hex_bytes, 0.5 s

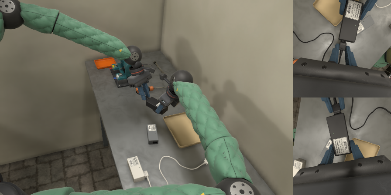R 97 741 820, -29 92 25, 65 0 76, 45. L 22 737 894, 32 91 -28, -66 0 -75, 18. Camera 1712, 2 64 77, 100 -4 0

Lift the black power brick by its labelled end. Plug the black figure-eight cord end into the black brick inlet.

801800800800800800B7D82C802811800800800FFF
